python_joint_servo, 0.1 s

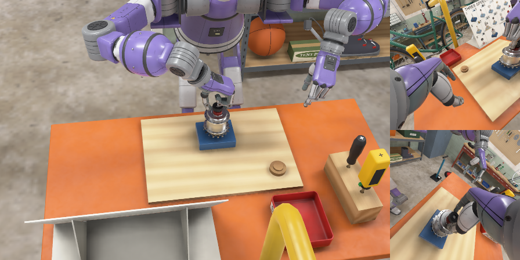R joints 130 41 -80 95 120 -75 -41, 493 -61 155, 0 0 -100, -10 100 0, 20, tips 15 22 124, 15 72 126, 7 43 74, -10 40 66. L joints 139 75 -88 125 88 -66 49, 473 201 158, -5 -26 -97, -98 17 0, 33, tips 15 -13 124, 15 -80 126, 6 -44 74, -10 -40 66. Torso joints 329. Camera 1424 -242 1119, -66 8 -75, 10 99 2
right.servo_j([2.266, 0.716, -1.400, 1.659, 2.096, -1.313, -0.710])
right.gripper.move(0.020)
right.move_thumb(0.015, 0.022, 0.124)
right.move_index(0.015, 0.072, 0.126)
right.move_middle(0.007, 0.043, 0.074)
right.move_ring(-0.010, 0.040, 0.066)
left.servo_j([2.428, 1.310, -1.527, 2.188, 1.542, -1.147, 0.851])
left.gripper.move(0.033)
left.move_thumb(0.015, -0.013, 0.124)
left.move_index(0.015, -0.080, 0.126)
left.move_middle(0.006, -0.044, 0.074)
left.move_ring(-0.010, -0.040, 0.066)
torso.move(0.329)

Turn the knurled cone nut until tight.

right.servo_j([2.229, 0.617, -1.352, 1.506, 2.179, -1.507, -1.012])
right.gripper.move(0.013)
right.move_thumb(0.015, 0.027, 0.124)
right.move_index(0.015, 0.065, 0.125)
right.move_middle(0.006, 0.043, 0.074)
left.servo_j([2.429, 1.310, -1.527, 2.190, 1.543, -1.148, 0.853])
